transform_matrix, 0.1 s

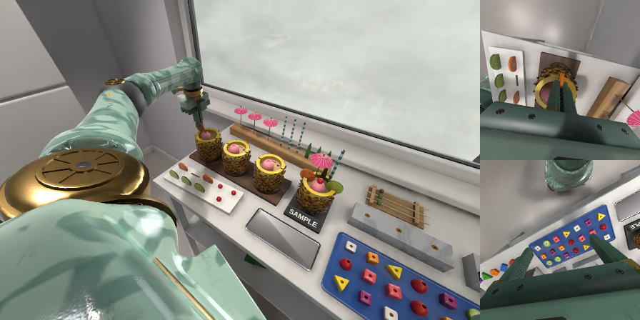R 375 -165 251, 0 1 -100, 0 100 1, 110. L 391 699 158, 2 0 -100, 96 27 2, 4. Base. Head 52 42. Camera 107 66 570, 46 58 -68, 78 -62 0
right matrix: -1.000 0.000 0.001 0.375 0.000 1.000 0.008 -0.165 -0.001 0.008 -1.000 0.251; gripper: 0.110
left matrix: -0.268 0.963 0.016 0.391 0.963 0.268 0.003 0.699 -0.001 0.016 -1.000 0.158; gripper: 0.004
base: 0.000 0.000 0.000
head: 0.901 0.741

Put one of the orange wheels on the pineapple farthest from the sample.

left matrix: -0.268 0.963 0.016 0.391 0.963 0.268 0.003 0.699 -0.001 0.016 -1.000 0.156; gripper: 0.000
head: 0.899 0.741
